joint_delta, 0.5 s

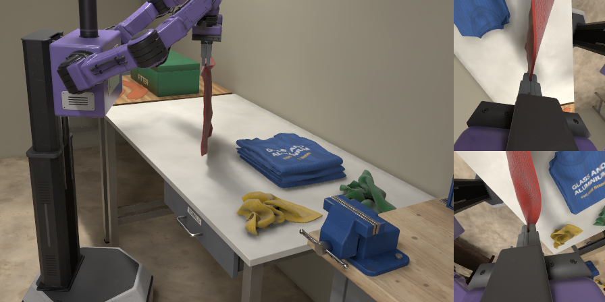R joints 115 32 97 91 -12 -141 30, 462 -103 1188, -1 0 -100, 100 0 -1, 4. L joints 134 37 74 94 -11 -124 8, 464 146 1190, -1 0 -100, -100 0 1, 3. Torso joints 744. Base. Camera 505 -1799 1546, 2 93 -37, 100 -1 5

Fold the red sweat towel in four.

R499500501500499500496496 L500499499500499503504499 B426489670
